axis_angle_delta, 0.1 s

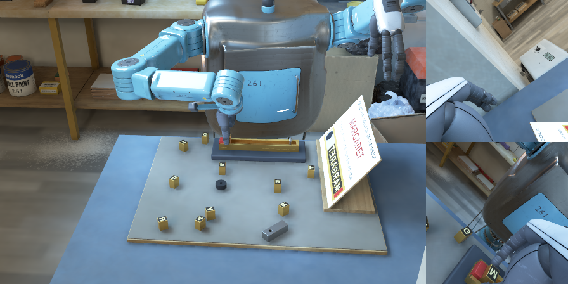R 416 -155 63, 0 1 -100, -98 18 1, 16, tips 15 25 124, 15 69 125, 7 44 65. L 627 149 347, 0 0 -100, -100 0 0, 96, tips 15 12 123, 21 -106 124, 4 -106 125. Camera 1634 -278 816, -84 6 -53, 9 100 -3

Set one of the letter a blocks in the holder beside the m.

right position: 0.1 0.0 0.4; rotation: 0.00 0.00 -1.00 0.5; gripper: 1.6; thumb: 0.0 0.0 0.0; index: 0.0 0.1 0.0; middle: 0.0 -0.1 0.8
left position: 0.0 0.0 0.0
